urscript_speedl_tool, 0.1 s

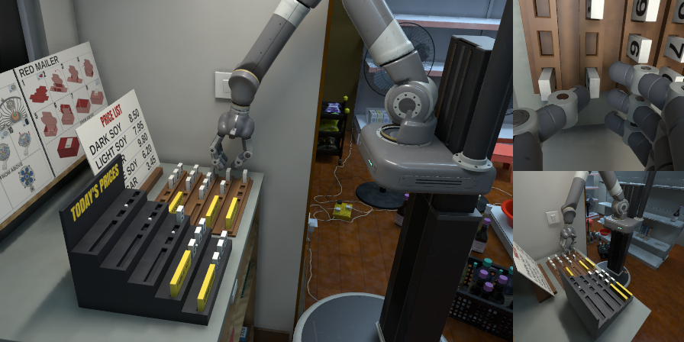R -66 610 1237, -17 98 3, -97 -17 15, 17, tips 0 -21 176, 30 19 178, 0 19 178, -30 19 178. Base. Camera 1541, 2 46 89, 100 -4 0

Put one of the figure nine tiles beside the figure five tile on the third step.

speedl(in_tool([0.010, -0.006, 0.072, 0.00, 0.02, -0.09]), a=5)
rq_move(227)
set_thumb([0.000, 0.000, 0.000])
set_index([0.000, 0.000, 0.000])
set_middle([0.000, 0.000, 0.000])
set_ring([0.000, 0.000, 0.000])
set_base([0.000, 0.000, 0.00])
